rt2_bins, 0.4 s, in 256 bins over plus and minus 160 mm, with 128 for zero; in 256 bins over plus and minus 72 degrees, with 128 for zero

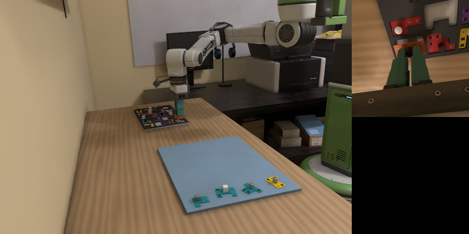R 725 -225 47, 1 0 -100, -16 -99 0, 11. Base. Camera 1226 793 404, -41 -86 -32, -89 45 -6

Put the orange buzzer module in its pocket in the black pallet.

0 129 128 120 128 128 128 237 128 128 128
